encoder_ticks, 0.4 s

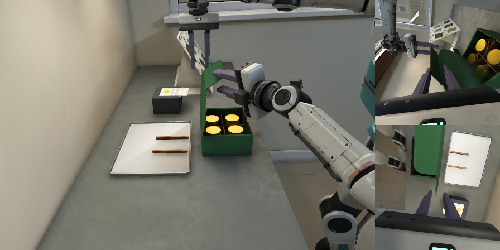R joints 91 12 -73 37 -98 101 -77, 627 -161 224, -2 8 -100, 98 21 -1, 36. L joints 37 47 -55 120 -161 21 -40, 532 17 239, 67 -73 -13, -26 -6 -96, 40. Torso joints 388. Base. Camera 433 732 523, 23 -83 -51, -97 -24 -5
3088,2182,1223,2471,927,3198,1176,36,2465,2577,1418,3413,222,2283,1594,40,388,0,0,2048

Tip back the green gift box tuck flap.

3089,2181,1223,2468,928,3198,1174,36,2535,2660,1447,3487,474,2424,1601,40,387,0,0,2048
